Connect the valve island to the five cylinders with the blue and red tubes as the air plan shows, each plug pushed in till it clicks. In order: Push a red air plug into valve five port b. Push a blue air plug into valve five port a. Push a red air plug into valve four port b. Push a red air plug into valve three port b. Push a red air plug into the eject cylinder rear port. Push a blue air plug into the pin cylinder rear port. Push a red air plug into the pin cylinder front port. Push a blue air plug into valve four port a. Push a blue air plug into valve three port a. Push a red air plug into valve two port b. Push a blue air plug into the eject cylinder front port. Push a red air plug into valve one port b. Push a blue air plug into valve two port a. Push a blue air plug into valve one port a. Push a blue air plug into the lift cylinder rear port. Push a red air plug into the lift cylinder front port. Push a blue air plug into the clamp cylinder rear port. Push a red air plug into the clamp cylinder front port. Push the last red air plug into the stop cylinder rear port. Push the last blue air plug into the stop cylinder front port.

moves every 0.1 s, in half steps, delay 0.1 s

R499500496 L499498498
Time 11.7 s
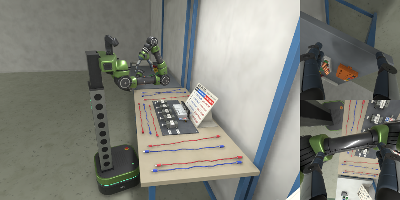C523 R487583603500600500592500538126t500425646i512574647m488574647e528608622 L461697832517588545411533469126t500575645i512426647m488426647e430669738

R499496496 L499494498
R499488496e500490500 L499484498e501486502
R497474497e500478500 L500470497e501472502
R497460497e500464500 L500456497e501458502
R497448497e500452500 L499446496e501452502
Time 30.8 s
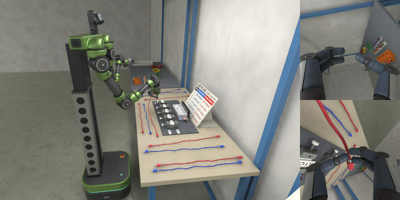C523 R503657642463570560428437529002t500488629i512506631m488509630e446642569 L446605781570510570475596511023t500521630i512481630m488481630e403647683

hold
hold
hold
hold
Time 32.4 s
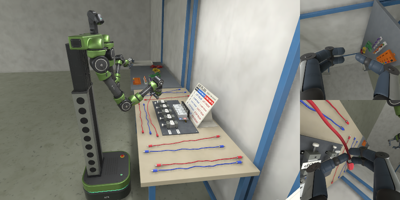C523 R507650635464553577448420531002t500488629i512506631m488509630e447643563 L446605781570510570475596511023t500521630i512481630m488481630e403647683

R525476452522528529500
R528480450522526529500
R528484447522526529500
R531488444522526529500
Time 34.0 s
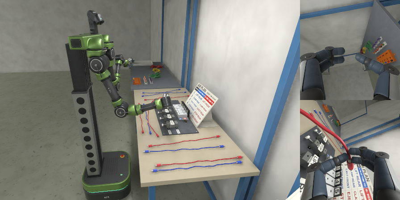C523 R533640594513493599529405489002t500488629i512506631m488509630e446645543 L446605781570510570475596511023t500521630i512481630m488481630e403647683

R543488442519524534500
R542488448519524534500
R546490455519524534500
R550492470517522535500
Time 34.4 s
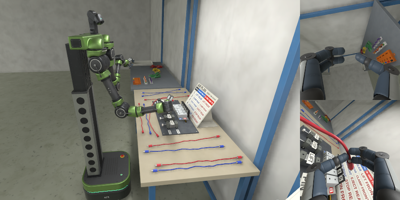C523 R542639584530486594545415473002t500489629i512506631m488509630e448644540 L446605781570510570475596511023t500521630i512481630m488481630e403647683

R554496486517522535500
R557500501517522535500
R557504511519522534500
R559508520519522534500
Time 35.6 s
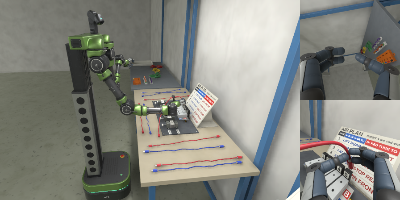C523 R573647594573493567563471428002t500489629i512505631m488509630e457640544 L446605781570510571475596511023t500521630i512481630m488481630e403647683

R525566526514522535500t500505497i500495497
R517560517513520531500t500506497m500496498
R511552509511516525500
R505540503507512520500
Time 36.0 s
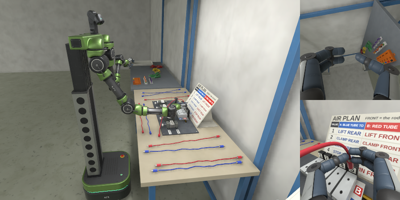C523 R579659598582503557557490418001t500489629i512505631m488509630e458640547 L446605781570510571475596511023t500521630i512481630m488481630e403647683

R501528502505508515500t500504498i500496498m500498499
R498516501502506509500t500503498i500497498
R499508498
hold
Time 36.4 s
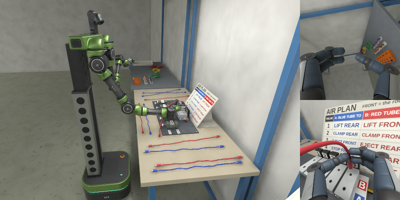C523 R579664599585509553553497415001t500489629i512506631m488509630e457640548 L446605781570510571475596511023t500521630i512481630m488481630e403647683

hold
hold
hold
R499508498496500511500
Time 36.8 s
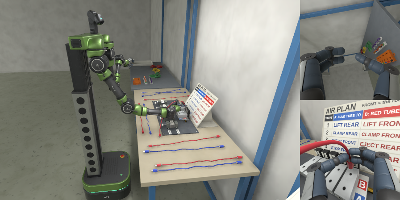C523 R579664599585509552553498415001t500489629i512506631m488509630e457640548 L446605781570510571475596511023t500521630i512481630m488481630e403647683

R498518501493500519500
R498520501
R497514500497500508500
R499512498
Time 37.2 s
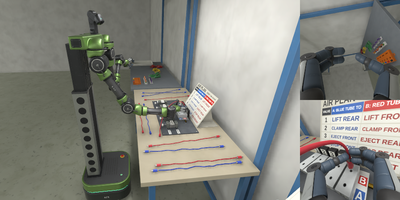C523 R579668599584517552553499415001t500489629i512506631m488509630e457640548 L446605781570510571475596511023t500521630i512481630m488481630e403647683

R499512498
R497514497
R497514497
hold
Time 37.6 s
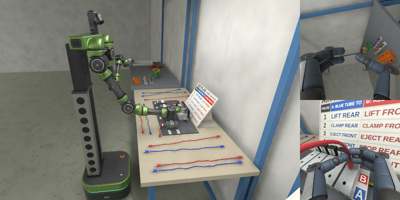C523 R579670599583518552553499415001t500489629i512506631m488509630e458640548 L446605781570510571475596511023t500521630i512481630m488481630e403647683

Ri500496498
Rt500504498
Rt500505497i500495497m500497498
Rt500506497m500496498
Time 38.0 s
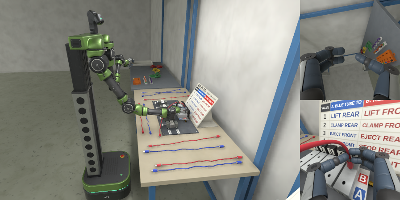C523 R579670599584518552553499415001t500489629i512506631m488509630e459639548 L446605781570510571475596511023t500521630i512481630m488481630e403647683

Rt500507496i500494497
R497508500m500495498
R497514500497498500500
R497520500
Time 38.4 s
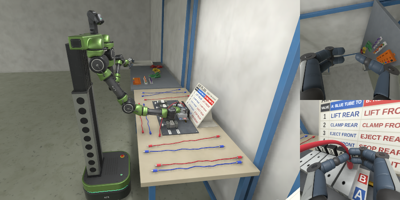C523 R580671599584518552553499415000t500489629i512506631m488509630e459639548 L446605781570510571475596511023t500521630i512481630m488481630e403647683

R497522500
R496526498
R496528498
R496524498
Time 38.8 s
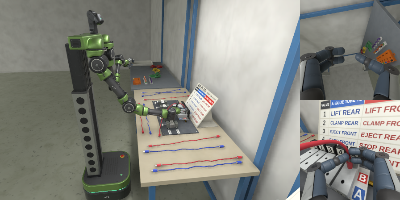C523 R580673599583518553554497416000t500489629i512506631m488508630e460638549 L446605781570510571475596511023t500521630i512481630m488481630e403647683

R496520498
R494512500
R494502500
R496496498
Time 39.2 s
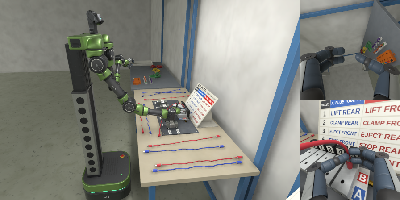C523 R580673599583518552554497416000t500489629i512505631m488508630e461638549 L446605781570510571475596511023t500521630i512481630m488481630e403647683

R496492498
R496490498
Rt500506497m500497498
Rt500505497i500495497
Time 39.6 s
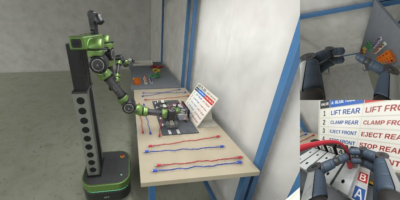C523 R580673599583519552554498416000t500489629i512505631m488508630e459639548 L446605781570510571475596511023t500521630i512481630m488481630e403647683

Rt500506497i500494497
Rt500507496m500496498
hold
R496494495t500506496i500496497m500497498
R493496495t500500498i500502498m500502499
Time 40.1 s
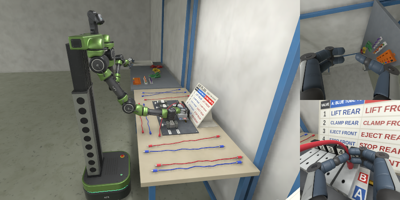C523 R579672599583519553554498416000t500489629i512505631m488508630e459639548 L446605781570510571475596511023t500521630i512481630m488481630e403647683

R491496492t500495500i500509499m500507500
R488496492t500493501i500510500m500508501
R482496489t500493501i500509501
R474498482t500498501i500503501m500502501
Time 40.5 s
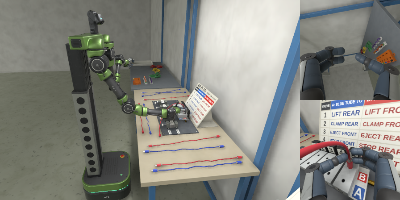C523 R578671599583518553554498416010t500486629i512512630m488513630e458640548 L446605781570510571475596511023t500521630i512481630m488481630e403647683

R468494472498500507500t500496500i500505500m500505500
R459490459492500515500i500504500
R461484455484500524500
R465482453479500531500
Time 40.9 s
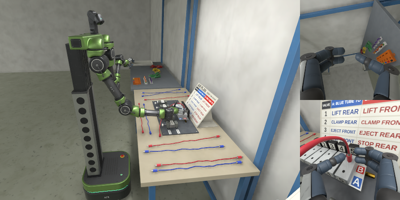C523 R573671594582523552554498416021t500480629i512518630m488518630e452643547 L446605781570510571475596511023t500521630i512481630m488481630e403647683

R472478461478500535500
R477474464476500539500
R481472469476500539500
R484468472476500539500
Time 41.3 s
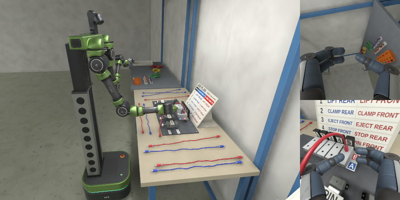C523 R568668587575546548554498416024t500479629i512520631m488520630e449644545 L446605781570510571475596511023t500521630i512481630m488481630e403647683

R485464476476500539500
R487460479474500538500
R488456484474500538500
R491454487476500539500
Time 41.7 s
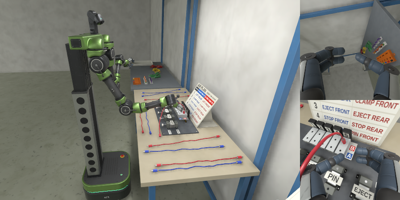C523 R565663583561569539555499416024t500479629i512520631m488520630e455641545 L446605781570510571475596511023t500521630i512481630m488481630e403647683

R495450491476500539500
R498448494476500539500
R502444514480494523500t500499500
R508444540486484499500
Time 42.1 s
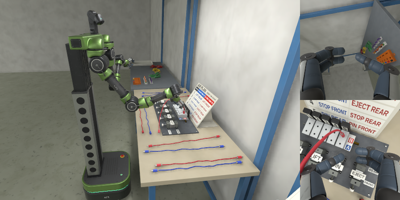C523 R564655581542586527555499416024t500479629i512520631m488520630e467634547 L446605781570510571475596511023t500521630i512481630m488481630e403647683

R512448566493476477500
R513456576497472469500 L496498498
R508468580495470467500
R506480577495466467500t500501500
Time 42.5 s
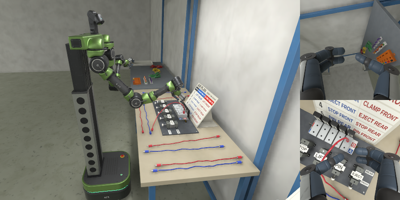C523 R566646590545585526564490424024t500478629i512520631m488520630e472630552 L446605781570510571475596511023t500521630i512481630m488481630e403647683

R500490574495466470500
R496494569494464471500
R489498567492464472500
R485500566492464475500
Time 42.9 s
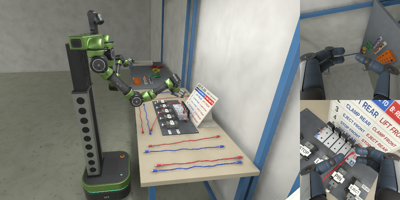C523 R567643604555577534575474439024t500479629i512520631m488520630e472629558 L446605781570510571475596511023t500521630i512481630m488481630e403647683

R483502563492464475500
R481502561492464475500
R480502559492462475500
R476504558490462477500
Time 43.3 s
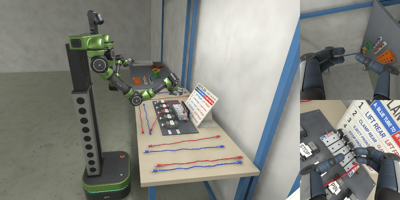C523 R564643617558570542581458459024t500479629i512520631m488520630e470630562 L446605781570510571475596511023t500521630i512481630m488481630e403647683

R475504556489462475500
R473504555489464475500
R472502553490464477500
R469502550490462477500
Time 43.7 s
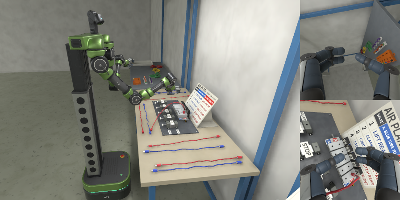C523 R561644628557564551581444481024t500479629i512520631m488520630e468630566 L446605781570510571475596511023t500521630i512481630m488481630e403647683

R468502549490462477500
R466500550490462477500
R465500548490462477500
R464500547490462477500
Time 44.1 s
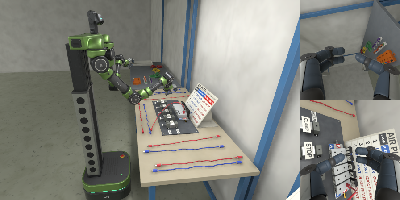C523 R555645637553560561573432503024t500479629i512520631m488520630e466631570 L446605781570510571475596511023t500521630i512481630m488481630e403647683

R463500543489462478500
R463500543489462478500
R463500540489462478500
R462498538489462478500
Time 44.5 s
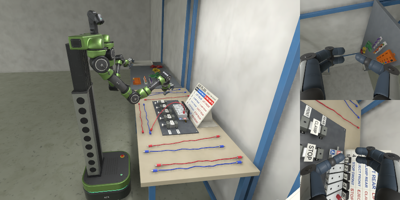C523 R549645646545557568560423524024t500479629i512520631m488520630e464631573 L446605781570510571475596511023t500521630i512481630m488481630e403647683

R459498535489462478500
R456498535487462479500
R467498526491472484500
R481498514495484491500
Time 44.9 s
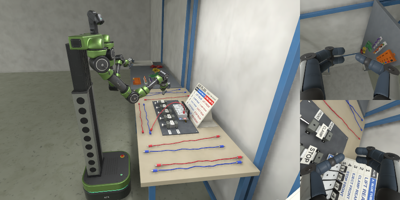C523 R542645653536557574541419542024t500479629i512520631m488520630e461632576 L446605781570510571475596511023t500521630i512481630m488481630e403647683

hold
hold
hold
R484498509496486493500
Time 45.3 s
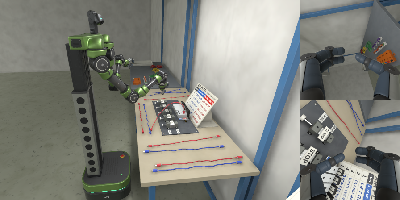C523 R539645656533557575534419547024t500479629i512520631m488520630e461632577 L446605781570510571475596511023t500521630i512481630m488481630e403647683

R469496522493474485500
R457496529489464481500
R454496526487462479500
R453498525487462479500
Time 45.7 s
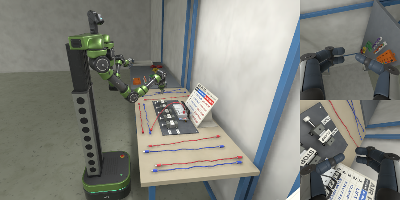C523 R535645659527558577522419554024t500479629i512520631m488520630e459632579 L446605781570510571475596511023t500521630i512481630m488481630e403647683

R453498522487462479500
R452498521486462481500
R451498516486462481500
R449500515486460481500
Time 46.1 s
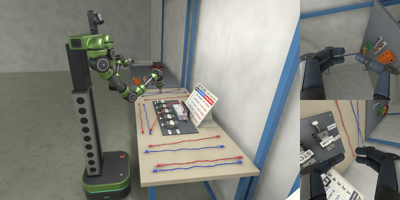C523 R527645663516562577498422563024t500479629i512520631m488520630e456632581 L446605781570510571475596511023t500521630i512481630m488481630e403647683

R449502512486460481500
R447504509484462482500
R447510506483462483500
R446514504483462483500
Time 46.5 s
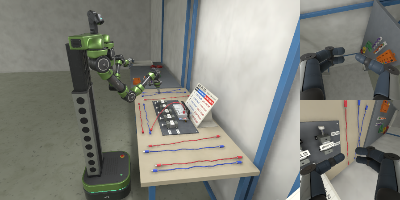C523 R518645666505568574473430566024t500479629i512520631m488520630e453633583 L446605781570510571475596511023t500521630i512481630m488481630e403647683

R447518503483462483500
R448520500483462483500
R449522499481462484500
R451526498481462484500
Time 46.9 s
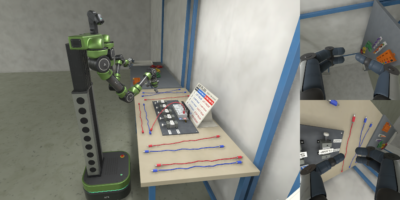C523 R508649667496575566451441564024t500479629i512520631m488520630e449635584 L446605781570510571475596511023t500521630i512481630m488481630e403647683

R452528499481462484500
R453530498483462483500
R455530497483462483500
R456532495483462483500
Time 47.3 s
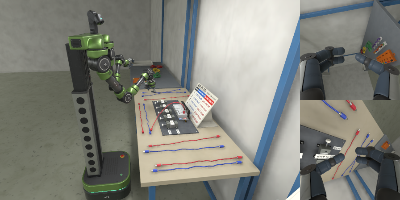C523 R499654667490583555431454556024t500479629i512520631m488520630e444636585 L446605781570510571475596511023t500521630i512481630m488481630e403647683

R458534497480462483500
R461534497480462483500
R462536496481462484500
R465538496481462484500
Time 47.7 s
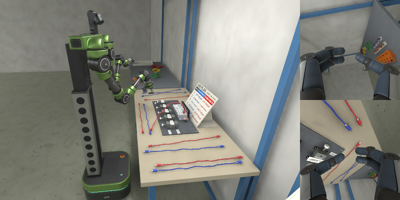C523 R492660666487590541415469542024t500479629i512520631m488520630e439638585 L446605781570510571475596511023t500521630i512481630m488481630e403647683

R468540496481462484500
R470542496481462484500
R473542497481462484500
R479544497481462484500
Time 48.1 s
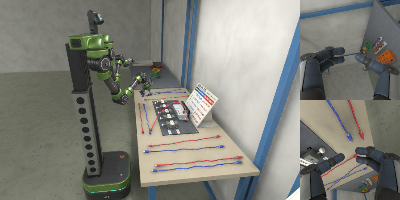C523 R486668666488595527405481523024t500479629i512520631m488520630e435640584 L446605781570510571475596511023t500521630i512481630m488481630e403647683

R482542497483464483500
R486542496484466485500
R489536496485470486500
R492530497489476491500
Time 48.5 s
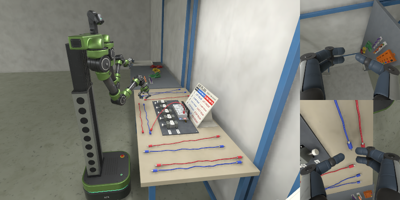C523 R483676665493599514400492502024t500479629i512520631m488520630e432641583 L446605781570510571475596511023t500521630i512481630m488481630e403647683

R495520497492482494500
R497510497
R499504498
hold
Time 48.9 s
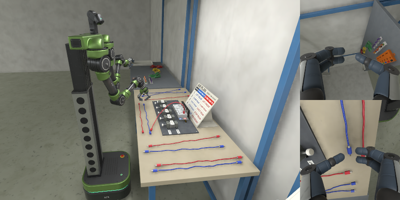C523 R483680665496600507401496490024t500479629i512520631m488520630e431642583 L446605781570510571475596511023t500521630i512481630m488481630e403647683

hold
hold
R500522497499498498500t500501500i500499500
R502546496500496497500t500503498i500497499m500498499
R502564496502494499500t500501500i500499500m500499500
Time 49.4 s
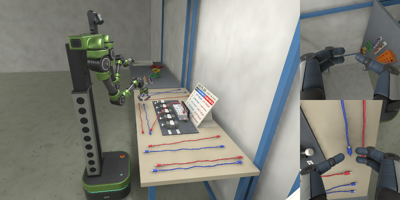C523 R483682665496600506401497490023t500480629i512520631m488520630e431642583 L446605781570510571475596511023t500521630i512481630m488481630e403647683

R502566496502494499500t500503499i500498499m500497499
R500560497500494500500t500501501i500498500m500497500
R500550497t500501500i500499500m500499500
R499534498t500503498i500497499m500498499
